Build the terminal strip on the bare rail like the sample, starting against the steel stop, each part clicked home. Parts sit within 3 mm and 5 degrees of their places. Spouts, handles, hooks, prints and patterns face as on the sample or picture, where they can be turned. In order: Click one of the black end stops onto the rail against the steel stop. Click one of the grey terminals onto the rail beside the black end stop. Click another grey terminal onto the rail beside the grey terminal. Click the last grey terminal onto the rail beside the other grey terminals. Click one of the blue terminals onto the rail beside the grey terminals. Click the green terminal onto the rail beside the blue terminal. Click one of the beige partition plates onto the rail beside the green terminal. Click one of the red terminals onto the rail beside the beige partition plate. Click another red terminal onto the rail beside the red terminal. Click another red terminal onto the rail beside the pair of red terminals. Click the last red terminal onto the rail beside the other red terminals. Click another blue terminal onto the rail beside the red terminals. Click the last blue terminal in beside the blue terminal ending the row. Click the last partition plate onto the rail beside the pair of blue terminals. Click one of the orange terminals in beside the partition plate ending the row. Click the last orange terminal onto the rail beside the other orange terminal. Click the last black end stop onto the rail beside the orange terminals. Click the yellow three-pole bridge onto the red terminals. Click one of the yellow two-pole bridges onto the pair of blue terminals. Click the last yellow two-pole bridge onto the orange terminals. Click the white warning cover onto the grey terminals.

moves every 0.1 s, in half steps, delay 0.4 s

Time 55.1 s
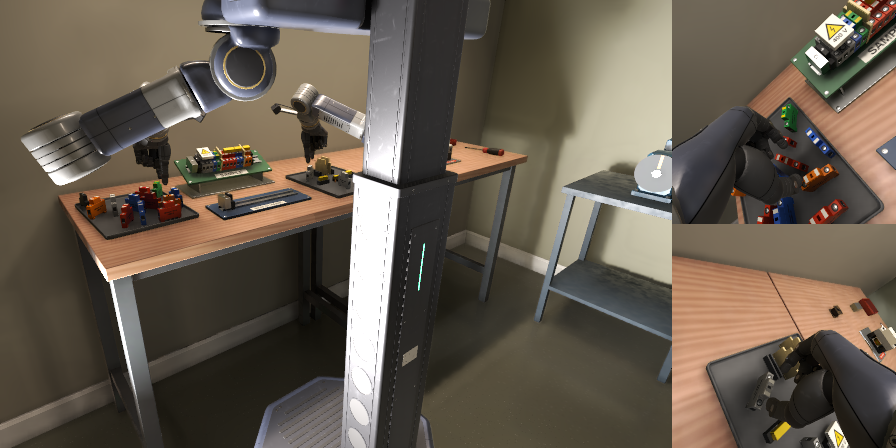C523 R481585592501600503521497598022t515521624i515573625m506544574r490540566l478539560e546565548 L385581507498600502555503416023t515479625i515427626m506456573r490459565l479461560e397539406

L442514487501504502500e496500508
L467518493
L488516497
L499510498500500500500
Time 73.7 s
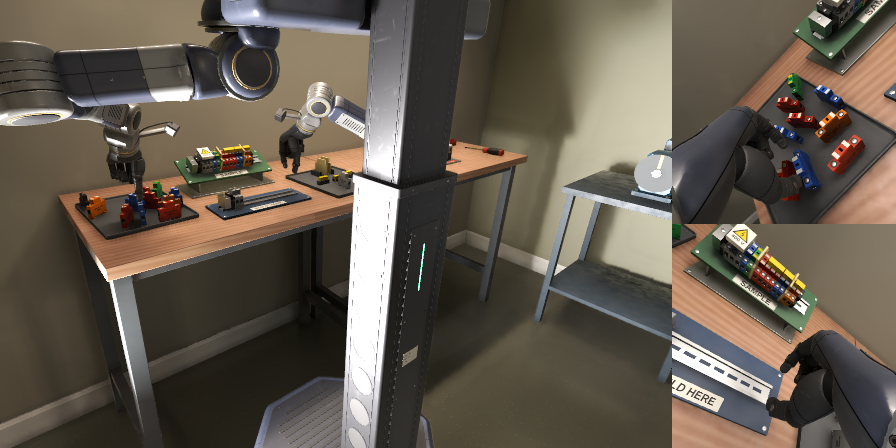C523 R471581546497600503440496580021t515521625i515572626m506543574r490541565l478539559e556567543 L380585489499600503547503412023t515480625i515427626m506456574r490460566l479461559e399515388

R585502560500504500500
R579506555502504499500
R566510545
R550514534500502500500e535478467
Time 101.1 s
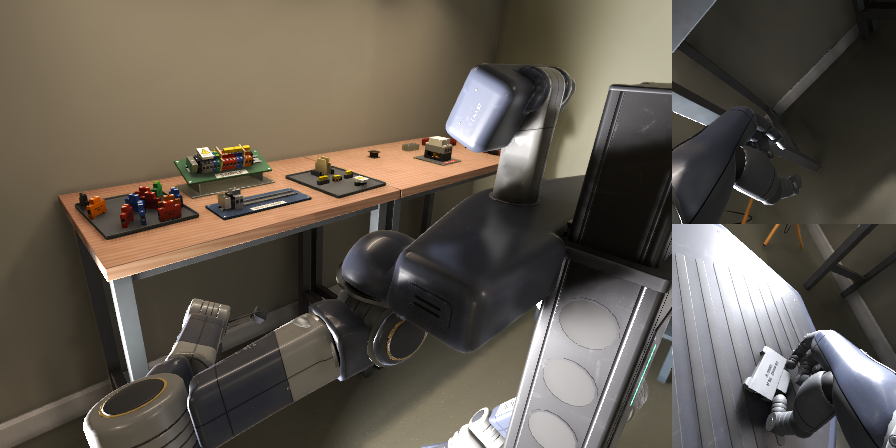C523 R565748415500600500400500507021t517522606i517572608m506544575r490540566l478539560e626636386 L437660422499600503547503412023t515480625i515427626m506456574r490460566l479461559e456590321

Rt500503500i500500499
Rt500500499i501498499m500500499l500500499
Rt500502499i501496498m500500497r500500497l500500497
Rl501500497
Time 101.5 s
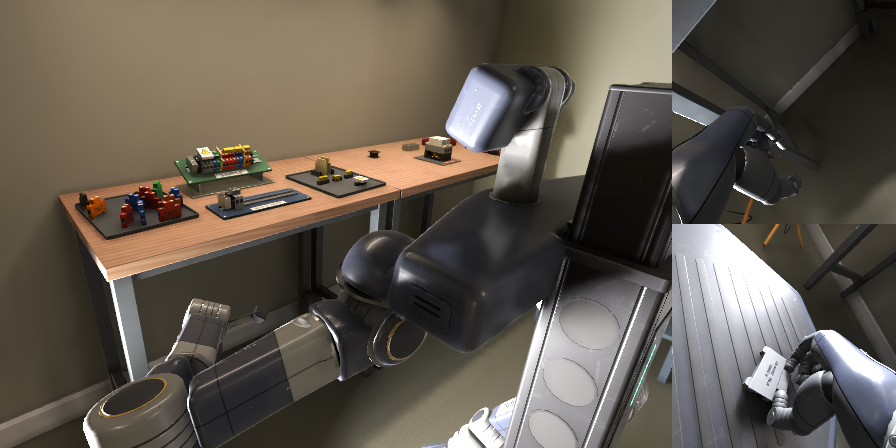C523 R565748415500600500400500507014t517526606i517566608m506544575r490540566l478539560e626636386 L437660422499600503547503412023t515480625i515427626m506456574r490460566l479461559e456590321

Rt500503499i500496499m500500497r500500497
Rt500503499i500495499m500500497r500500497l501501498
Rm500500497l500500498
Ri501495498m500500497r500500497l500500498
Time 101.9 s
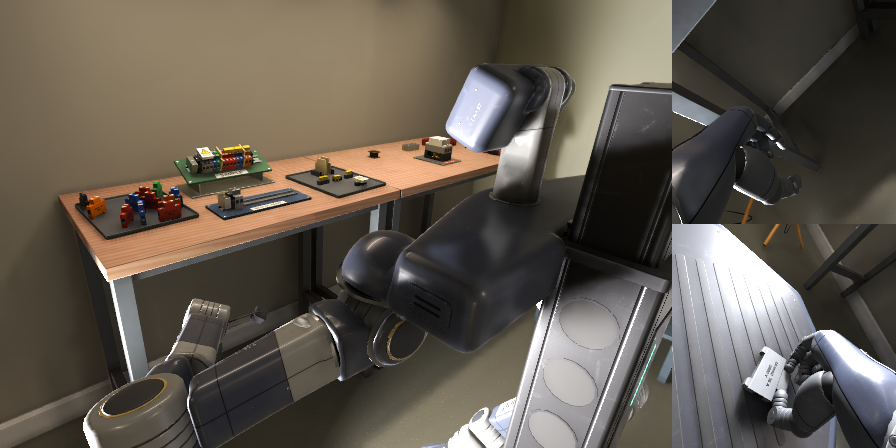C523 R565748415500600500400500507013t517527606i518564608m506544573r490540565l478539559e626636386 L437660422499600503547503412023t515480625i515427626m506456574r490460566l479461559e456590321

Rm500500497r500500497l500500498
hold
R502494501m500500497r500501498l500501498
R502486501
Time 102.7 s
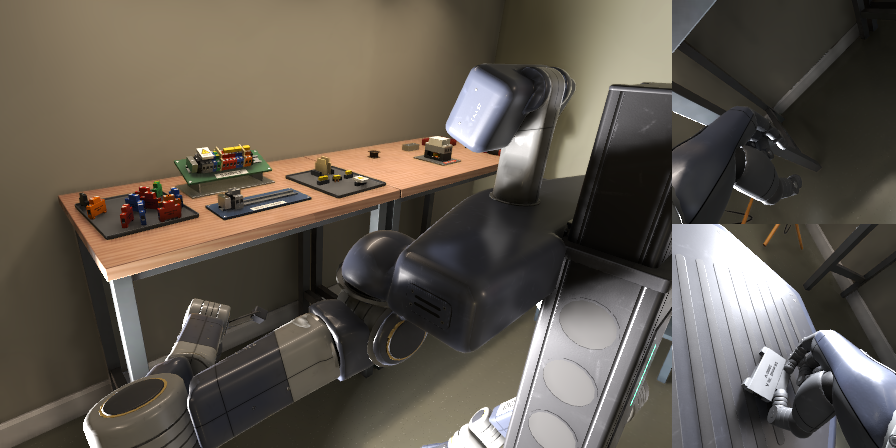C523 R565748415500600500400500507012t518528607i518564608m506544566r490540559l479540553e626636385 L437660422499600503547503412023t515480625i515427626m506456574r490460566l479461559e456590321

R500490500
hold
hold
R501492506
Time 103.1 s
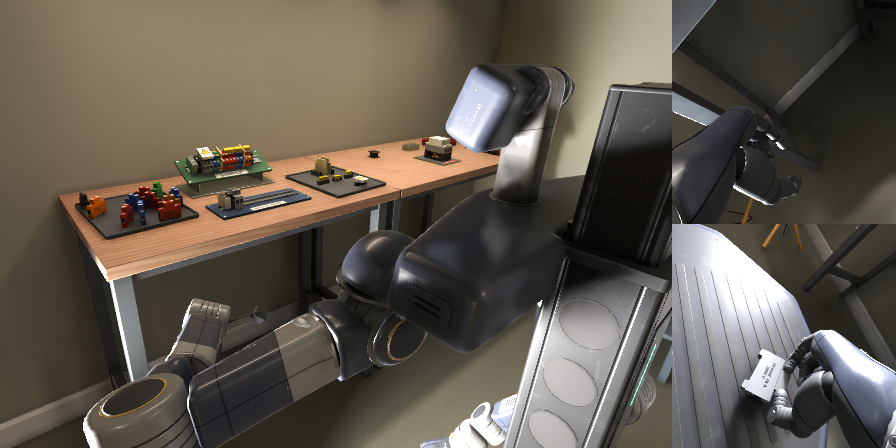C523 R565744415500600500400500507012t518528607i518564608m506545564r490542558l478541552e627634383 L437660422499600503547503412023t515480625i515427626m506456574r490460566l479461559e456590321

R499484512
R496472522
R493460535500502500500e485492483
R493456545500504500500e481492483
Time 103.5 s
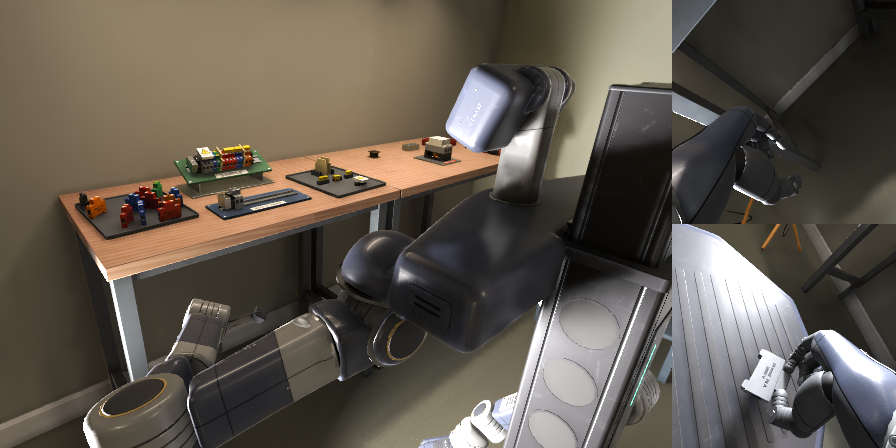C523 R565743415500600500400500507012t518528607i518564608m506545564r490542557l478541552e627633383 L437660422499600503547503412023t515480625i515427626m506456574r490460566l479461559e456590321

R494456548500506500500e480496487
R491456551500510500500e478500489
R492456554499512502500
R490452563499516502500e492508504
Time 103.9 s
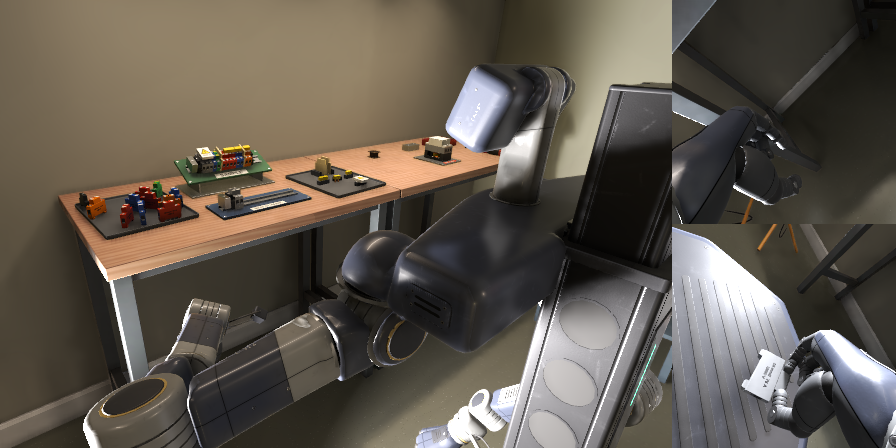C523 R564737420500600500400500508012t518528607i518564608m506545564r490542557l478541552e626631380 L437660422499600503547503412023t515480625i515427626m506456574r490460566l479461559e456590321

R488446572500518500500e492510507
R487440576500522500500e493516512
R487436580502526501500e486520512
R485434579500526500500e483524515
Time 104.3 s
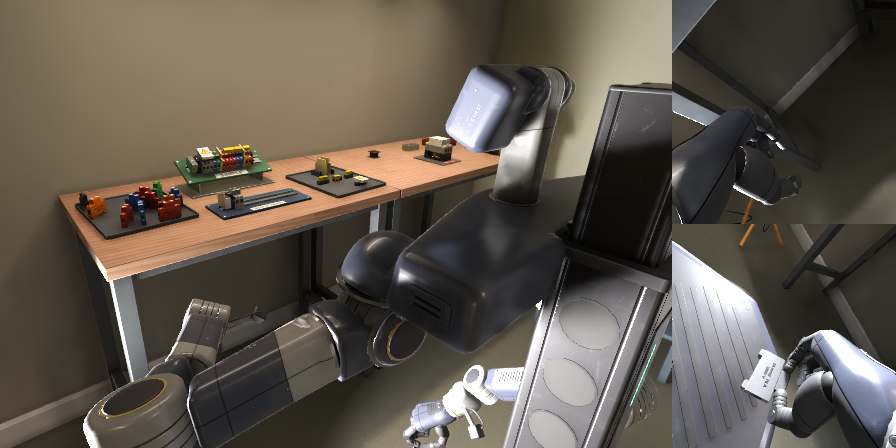C523 R562727431500600500401500514012t518528607i518564608m506545564r490542557l478541552e621631378 L437660422499600503547503412023t515480625i515427626m506456574r490460566l479461559e456590321

R482434579500528500500e477528520
R480432575500530500500e479530527
R474428571499530502500e471532528
R467424563500530503500e475534536
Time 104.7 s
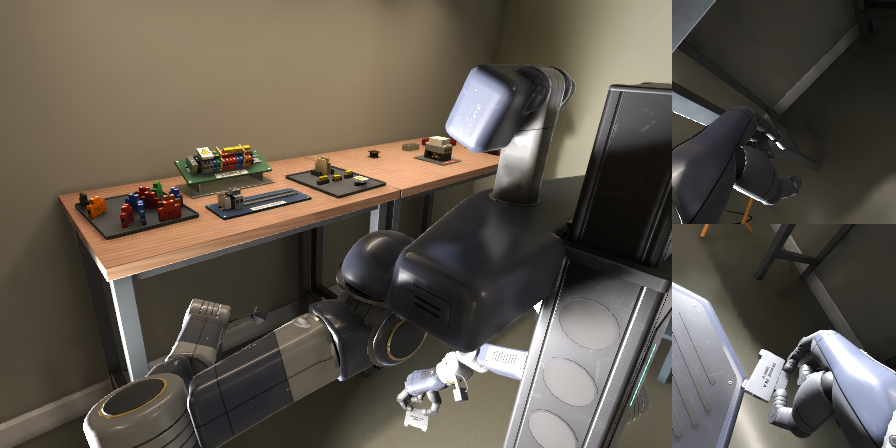C523 R559714447500600500405500531012t518528607i518564608m506545564r490542557l478541552e619634380 L437660422499600503547503412023t515480625i515427626m506456574r490460566l479461559e456590321

R462422556502530501500e481538548
R456418547500526500500
R454416540500524500500
R451416531500522500500
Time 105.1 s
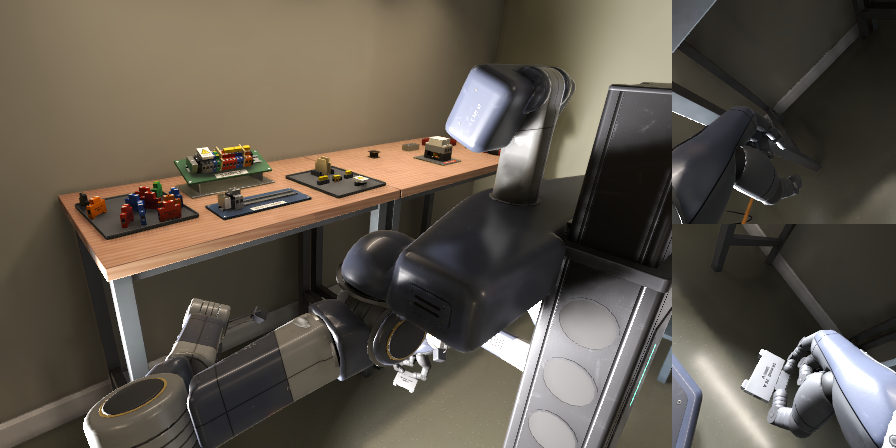C523 R554699464500600500414500550012t518528607i518564608m506545564r490542557l478541552e614641386 L437660422499600503547503412023t515480625i515427626m506456574r490460566l479461559e456590321

R446416524499518502500
R447420517499514502500
R449426511500512500500
R451434508500510500500
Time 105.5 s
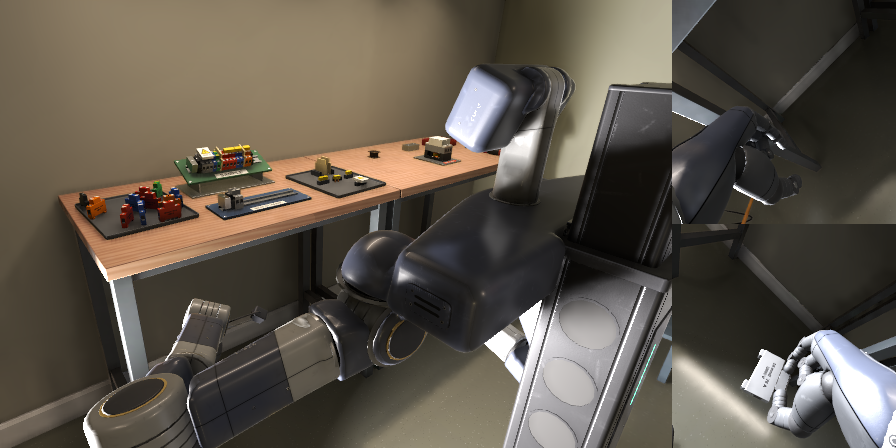C523 R545681475500600500425500567012t518528607i518564608m506545564r490542557l478541552e609650398 L437660422499600503547503412023t515480625i515427626m506456574r490460566l479461559e456590321

R457442507
R466452505499502502500
R475462503
R483474502 L503498500
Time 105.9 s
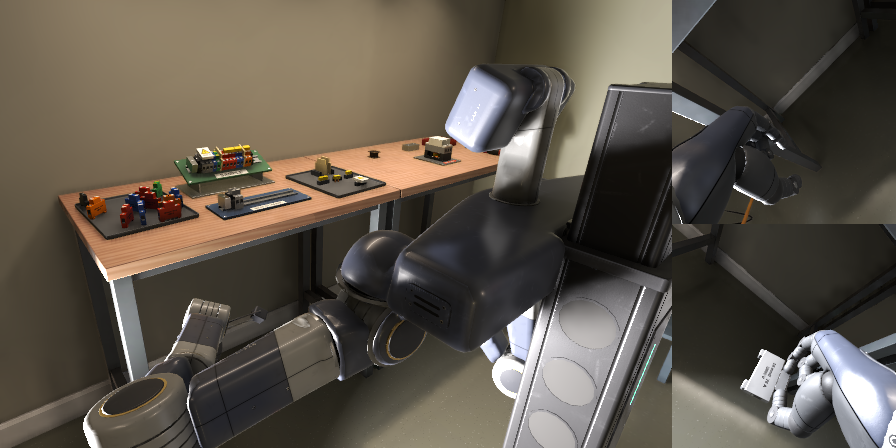C523 R533664479500600501434500575012t518528607i518564608m506545564r490542557l478541552e603658425 L437660422499600503547503412023t515480625i515427626m506456574r490460566l479461559e456590321

R490484503
R496492502
hold
hold
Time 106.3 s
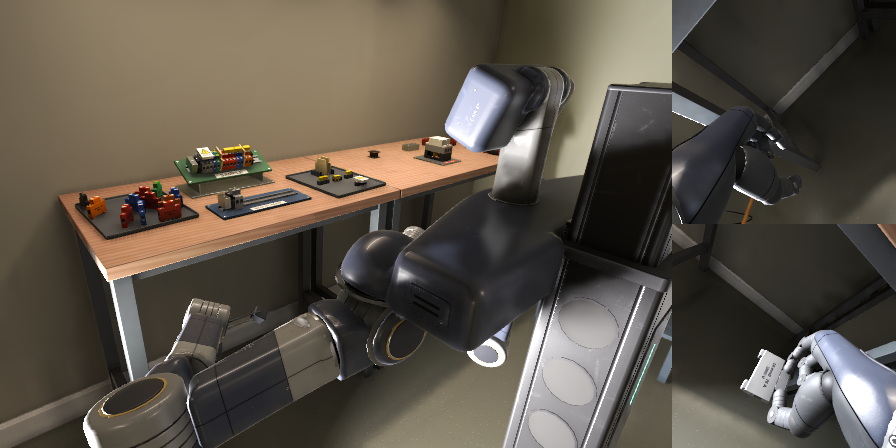C523 R525653480500600501436499577012t518528607i518564608m506545564r490542557l478541552e595657446 L437660422499600503547503412023t515480625i515427626m506456574r490460566l479461559e456590321

hold
R503496500 L503494500
R503488500e500488503 L503486500e499488502
R501478498e502476501 L500478500e499478502
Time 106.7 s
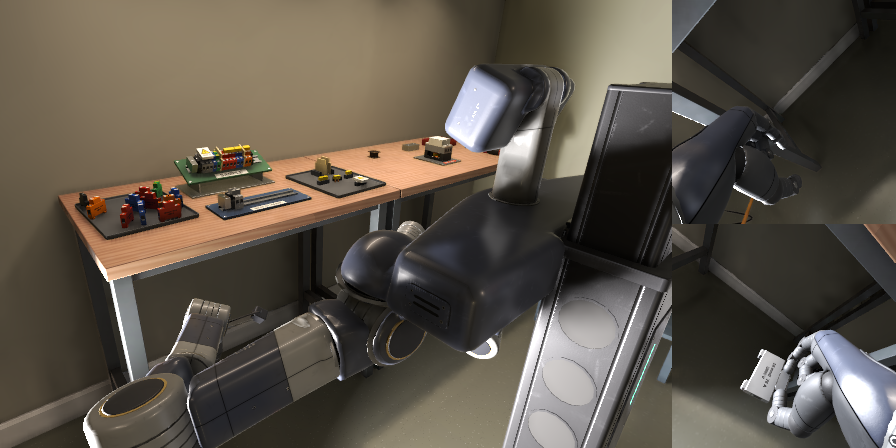C523 R523651481500600500436500577012t518528607i518564608m506545564r490542557l478541552e593656450 L437660422499600503547503412023t515480625i515427626m506456574r490460566l479461559e456590321

R500470500e501468498 L500472500e499470502
R502466501e500464497 L503464500e499466502
R503458500e498460503 L503456500e500460500
R503450500e494458511 L503450500e500454500
R503448500e493456512 L501450498e500454500
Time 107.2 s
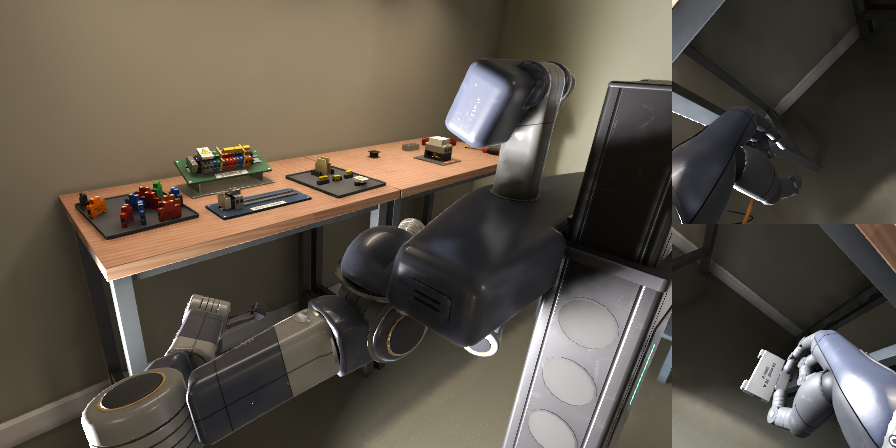C523 R523649480500600500436500577012t518528607i518564608m506545564r490542557l478541552e593654450 L437658422499600503547503412023t515480625i515427626m506456574r490460566l479461559e456588321

R503456500e496458505 L500454500e499458502
R501460498e500460500 L502460501e499462502
R500460500e500460500 L503460500e499462502
R502458501e500458500 L503458500e500460500
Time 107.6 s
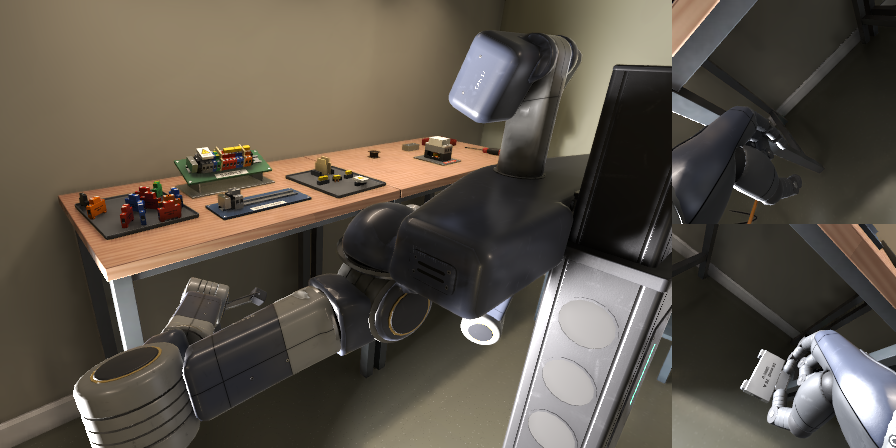C523 R523640481500600500436499577012t518528607i518564608m506545564r490542557l478541552e593645451 L437649422499600503547503412023t515480625i515427626m506456574r490460566l479461559e456579321

R503458500e500458500 L503456500e500458500
R503460500e501460498 L503460500e499460502
R503460500e499460502 L503458500e499460502
R503460500e499460502 L503458500e499460502
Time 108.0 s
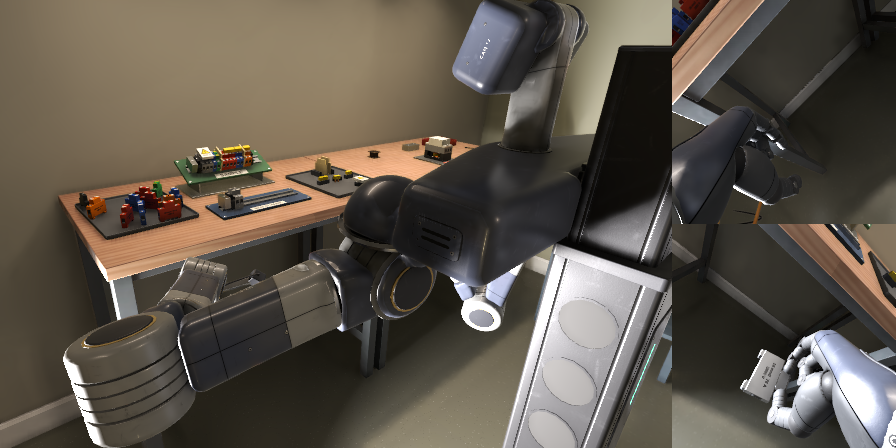C523 R523630481500600500436500577012t518528607i518564608m506545564r490542557l478541552e592636452 L437639422499600503547503412023t515480625i515427626m506456574r490460566l479461559e456570321

R501460498e500460500 L501460498e499462502
R501460498e501460498 L501462498e499462502
R503458500e499458502 L502458501e499460502
R503458500e499460502 L502456501e499460502
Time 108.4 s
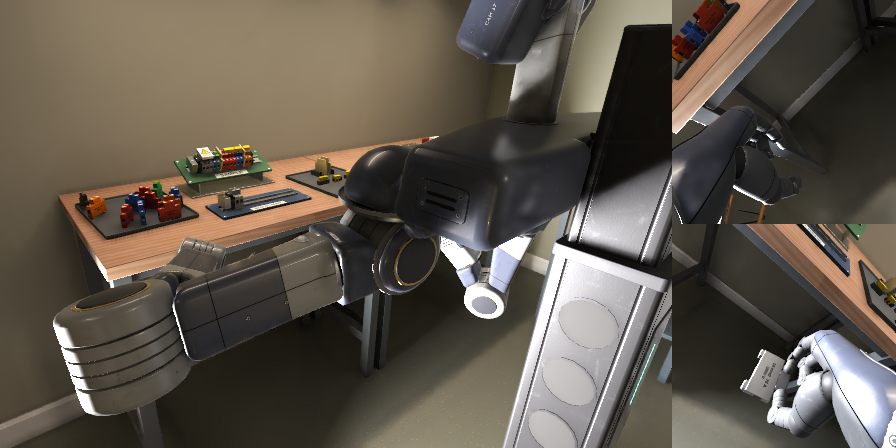C523 R523621481500600500436500577012t518528607i518564608m506545564r490542557l478541552e592627452 L437630422499600503547503412023t515480625i515427626m506456574r490460566l479461559e456561321

R502460501e500460500 L503458500e499462502
R502458501e499458502 L503458500e500460500
R503460500e500458500 L503460500e499460502
R503458500e500460500 L503458500e499460502
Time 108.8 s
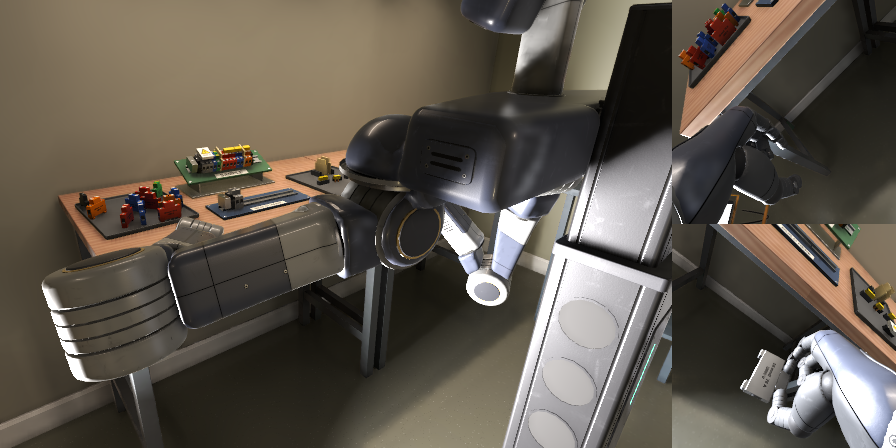C523 R523613480500600500436500577012t518528607i518564608m506545564r490542557l478541552e592619452 L437622422499600503547503412023t515480625i515427626m506456574r490460566l479461559e456552321

R503460500e500460497 L503460500e499460502
R503460500e500460500 L503460500e499460502
R503460500t500503498i500496499r499501500e500460500 L501458498e499462502
R503458500e498458503 L501456498e500460500
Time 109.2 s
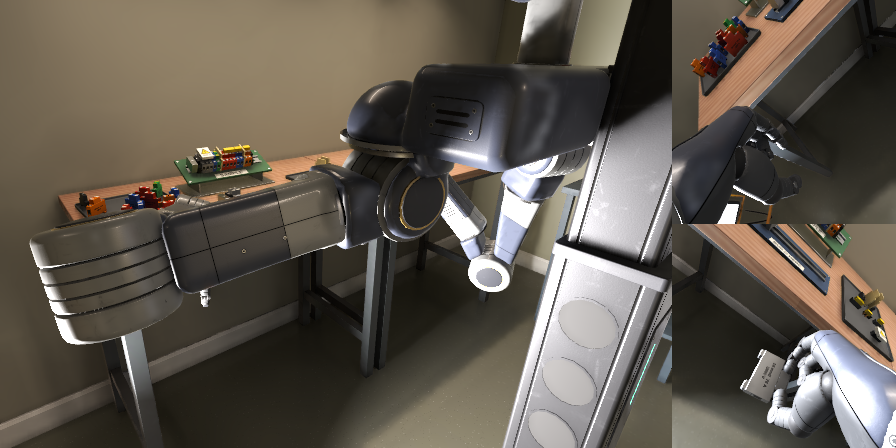C523 R523604481500600500436500577012t518528607i518564608m506545564r490542557l478541552e592610452 L437613422499600503547503412023t515480625i515427626m506456574r490460566l479461559e456543321

R501460498e499460502 L503458500e499460502
R501460498e499460502 L503460500e499462502
R503460500e500460500 L502460501e499462502
R503460500e500460500 L502458501e499460502
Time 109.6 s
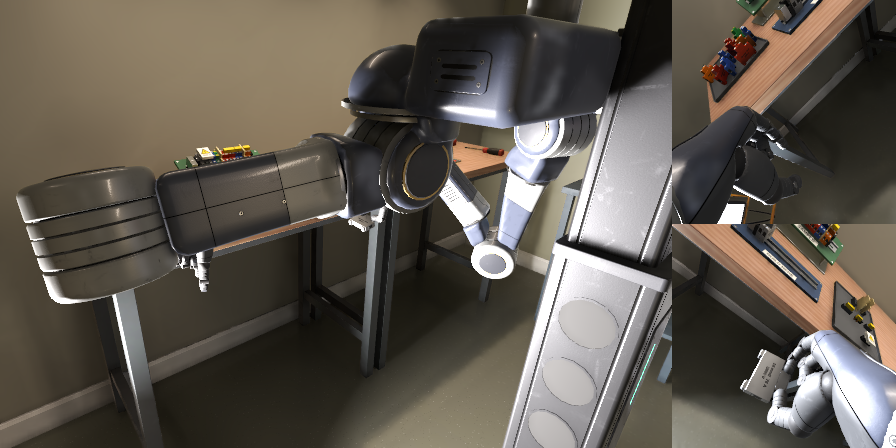C523 R523595481500600500436500577012t518528607i518564608m506545564r490542557l478541552e593601452 L437604422499600503547503412023t515480625i515427626m506456574r490460566l479461559e456534321

R503460500e500460500 L503460500e499460502
R503462500e501460498 L503462500e499462502
R503468500e504462491 L503468500e499468502
R503476500e506470489 L503476500e499474502
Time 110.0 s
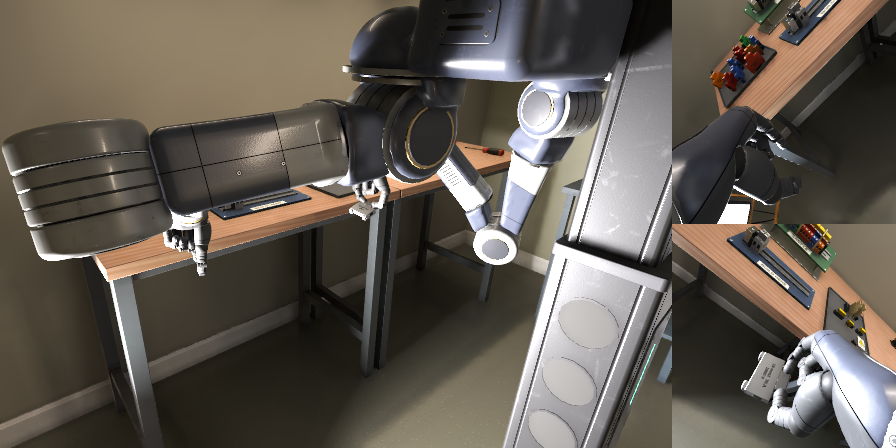C523 R523586481500600500436500577012t518528607i517565609m506545564r490542558l478541552e592592452 L437595422499600503547503412023t515480625i515427626m506456574r490460566l479461559e456525321

R503486500e504482495 L503484500e499484502
R503494500e500492500
hold
hold
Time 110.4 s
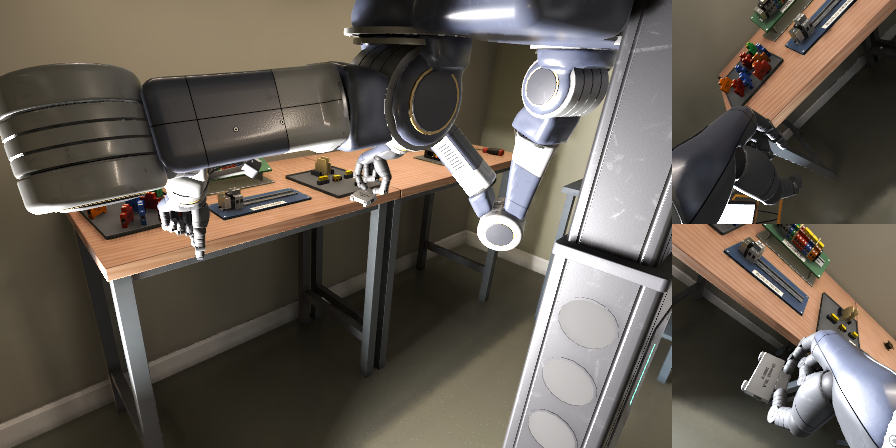C523 R523579481500600500436500577012t518528607i517565609m506545564r490542558l478541552e593584451 L437588422499600503547503412023t515480625i515427626m506456574r490460566l479461559e456517321

hold
R503496500 B503500500
B511500500
B520499500
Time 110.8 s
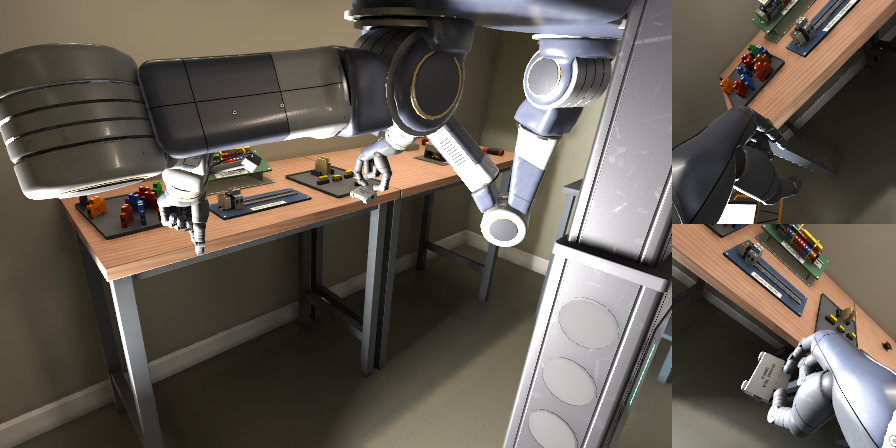C523 R523577481500600500436500577012t518528607i517565609m506545564r490542558l478541552e594581450 L437586422499600503547503412023t515480625i515427626m506456574r490460566l479461559e456515321

B528499500
B535499500
B542499499
B548499499
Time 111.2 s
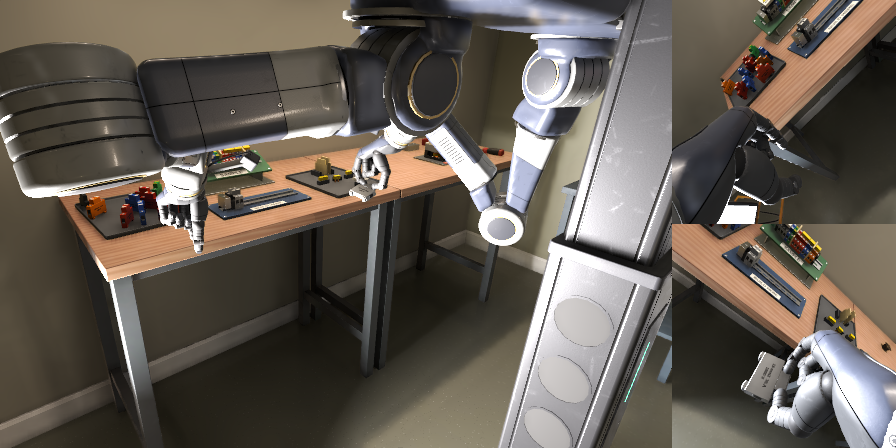C523 R522576482499600501436499577012t518528607i517565609m506545564r490542558l478541552e592581452 L436585424498600503547504412023t515480625i515427626m506456574r490460566l479461559e455515323

B552499500
B556498500
B558498499
B559498499
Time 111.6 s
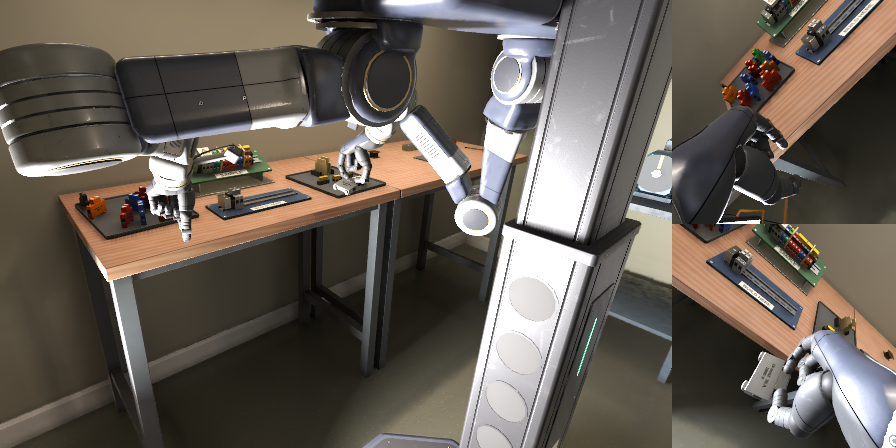C523 R511576496500600500436499577012t518528607i517565609m506545564r490542558l478541552e583581463 L425585437499600503547503412023t515480625i515427626m506456574r490460566l479461559e445515335

B559499500
Ri501495497 B558499500
B555499500
B551498499
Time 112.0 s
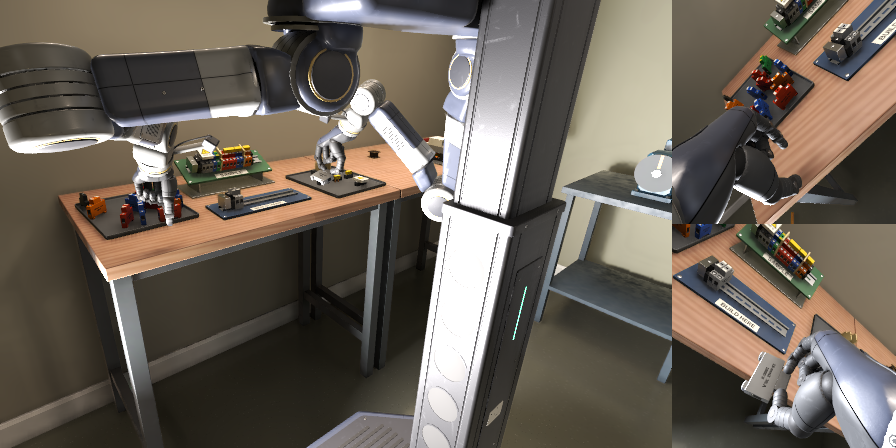C523 R496577515500600500436500577012t518528607i517565609m506545564r490542558l478541552e568581482 L410586457499600503547503412023t515480625i515427626m506456574r490460566l479461559e430515354

B546498499
B540499500
B533500500
B526499500
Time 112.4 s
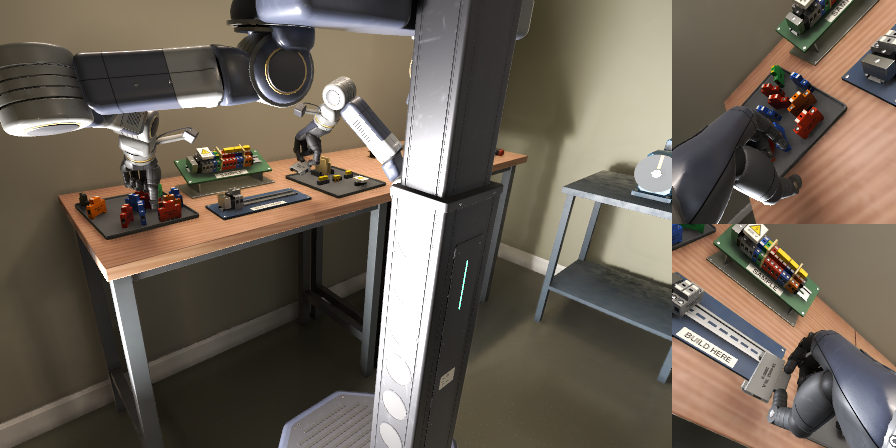C523 R480577535500600500436500577012t518528607i517565608m506545564r490542558l478541552e552581502 L394586477499600503547503412023t515480625i515427626m506456574r490460566l479461559e414515373

B518499500
B509500500
hold
hold
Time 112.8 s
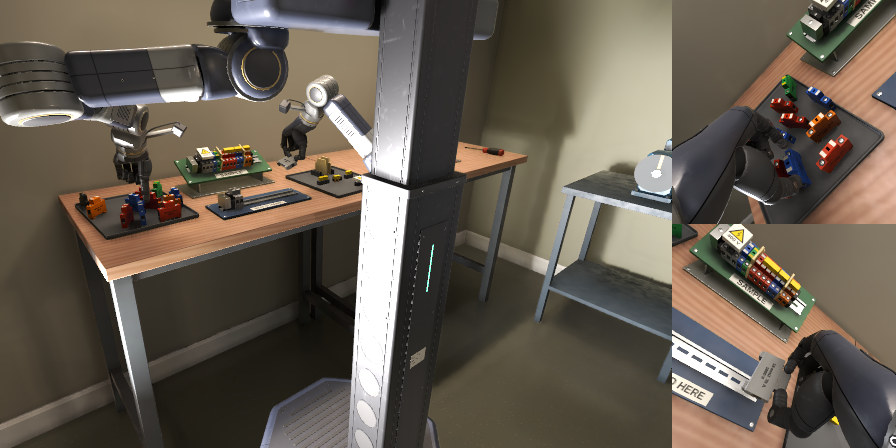C523 R470577548500600500436500577012t518528607i517565608m506545564r490542558l478541552e541581516 L384586490499600503546503411023t515480625i515427626m506456574r490460566l479461559e403515387

hold
hold
hold
hold
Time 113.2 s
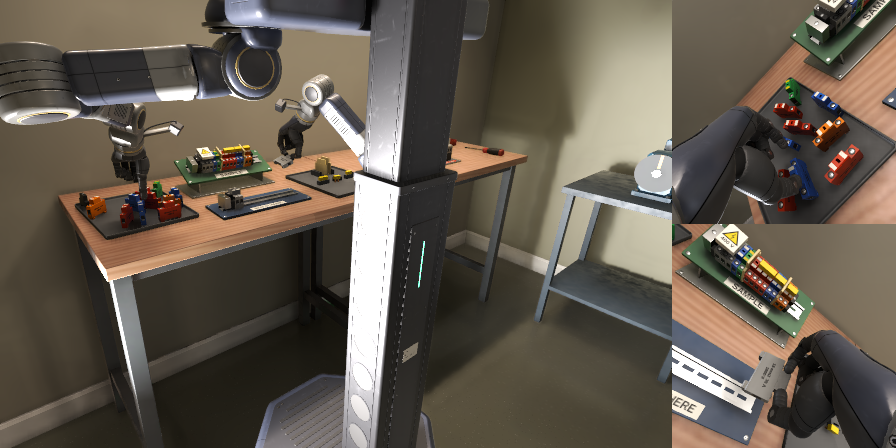C523 R468576550500600500436500577012t518528607i517565608m506545564r490542558l478541552e538581520 L382585493499600503546503411023t515480625i515427626m506456574r490460566l479461559e400515391

hold
hold
hold
hold
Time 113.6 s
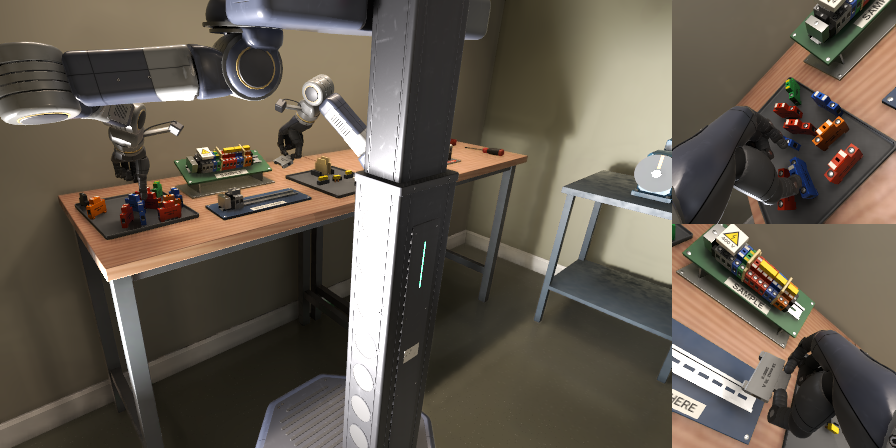C523 R468577551500600500436500577012t518528607i517565608m506545564r490542558l478541552e538581520 L382586493499600503546503411023t515480625i515427626m506456574r490460566l479461559e400515392

R500492497499500502500
R493484492498500503500
R478480479493498510500
R463482462485496516500
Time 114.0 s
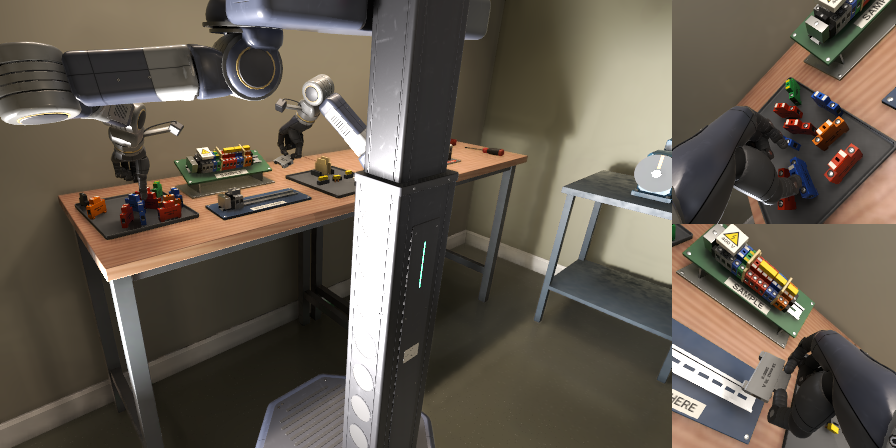C523 R468576550500600500436499577012t518528607i517565608m506545564r490542558l478541552e538581520 L382585492499600503546503411023t515480625i515427626m506456574r490460566l479461559e400515392

R453490452479496524500
R450500450477496528500
R452516451478496526500
R457534457480496523500
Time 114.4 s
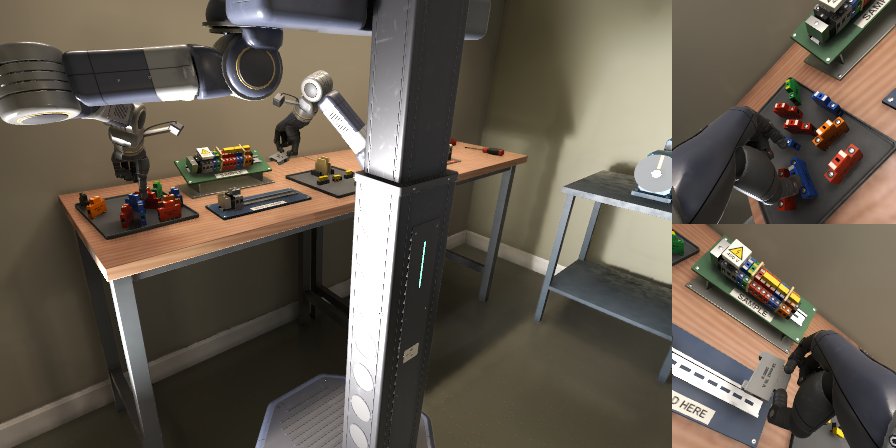C523 R464573547495600496435499576012t518528607i517565608m506545564r490542558l478541552e536580522 L382585493499600503546503411023t515480625i515427626m506456574r490460566l479461559e400515392

R470554470488498516500
R485566484
R498572493499500502500
R501570498
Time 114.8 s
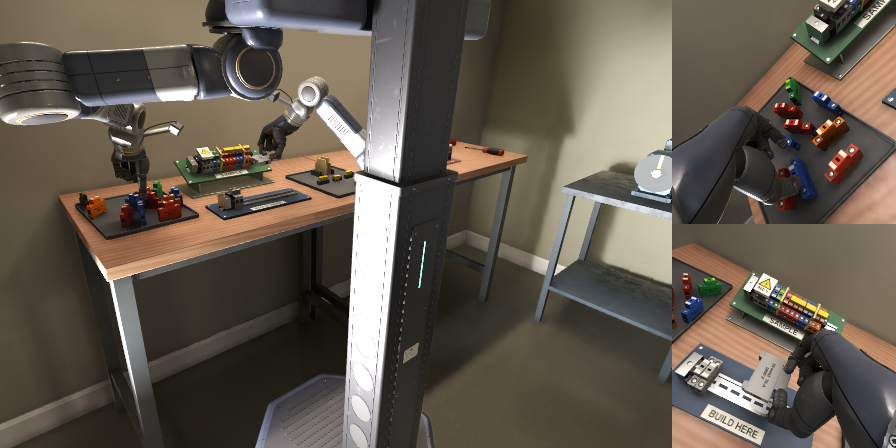C523 R452575536477595480433500574012t518528607i517565608m506545564r490542558l478541552e536581519 L382585492499600503546503411023t515480625i515427626m506456574r490460566l479461559e400515392

R503560500
R503550500
R504534501
R503520502
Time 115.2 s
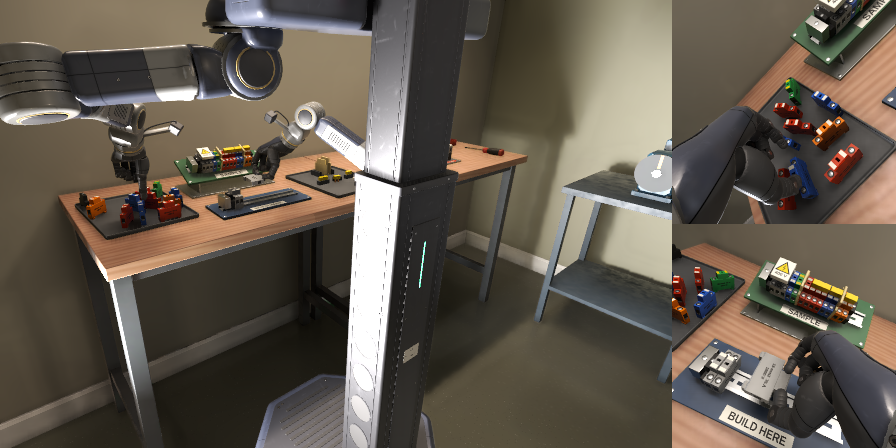C523 R449590532473593475433500574012t518528607i517565608m506545564r490542558l478541552e543584506 L382585492499600503546503411023t515480625i515427626m506456574r490460566l479461559e400515392

hold
hold
hold
hold
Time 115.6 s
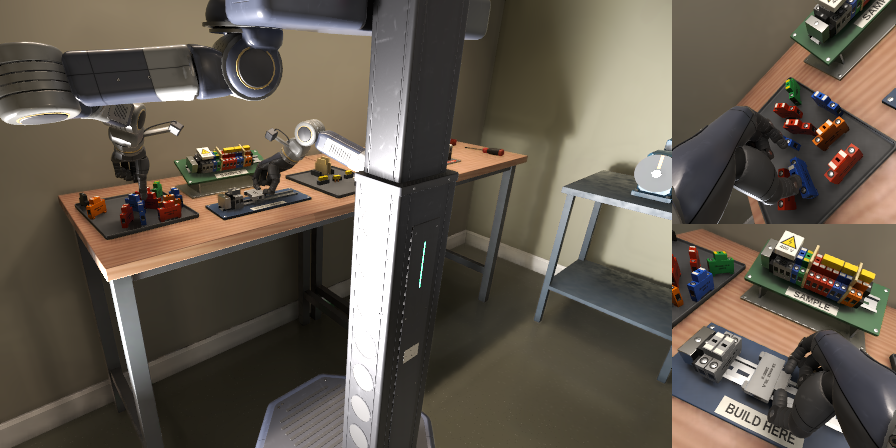C523 R449599532473593476433500574012t518528607i517565608m506545564r490542558l478541552e547584499 L382585492499600503546503411023t515480625i515427626m506456574r490460566l479461559e400515392

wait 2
R504498498
hold
R503498500
hold
R503498500499500502500
R503500500496500502500
